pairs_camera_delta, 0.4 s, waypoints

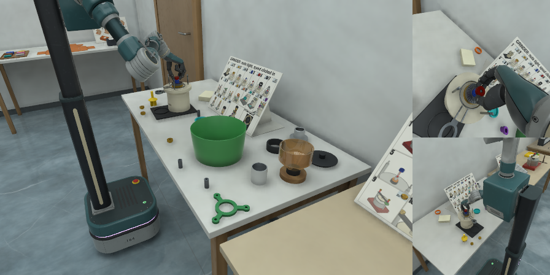R -157 -316 1435, 3 88 47, 87 -25 42, 18, tips 13 31 124, 24 63 124, 6 65 125, -10 42 56, -22 41 51. Base. Camera 1333, -4 -88 -48

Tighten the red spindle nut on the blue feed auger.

position x=-1 y=-1 z=+1 rotation rx=-0.6 ry=-1.3 rz=-0.9 grip=+1 thumb thumb_x=+0 thumb_y=-1 thumb_z=+0 index index_x=+0 index_y=+1 index_z=+0 middle middle_x=+0 middle_y=+1 middle_z=+0 ring ring_x=+0 ring_y=+0 ring_z=+0 little little_x=+1 little_y=+0 little_z=+0 | base forward=+0 left=+0 turn_left=+0.0
